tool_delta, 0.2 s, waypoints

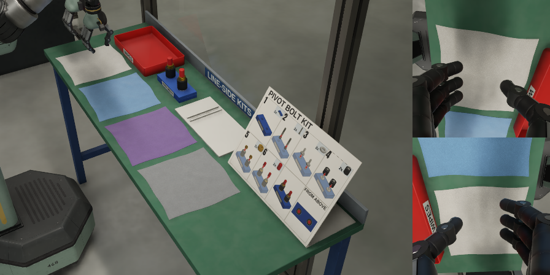R -430 1073 1863, 0 100 0, -85 0 -53, 50, tips 0 -35 145, 23 33 147, 0 33 147, -23 33 146. L -531 1077 2012, 0 100 -1, 84 1 55, 50, tips 0 35 144, 23 -33 146, 0 -33 146, -23 -33 146. Base. Camera 1224, 0 64 77, 100 0 0

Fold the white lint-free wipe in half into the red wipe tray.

R502500500500500500500t500500500m500500500r500500500 L498500500500500500499t500500500i500500500m500500500r500500500 B501529491
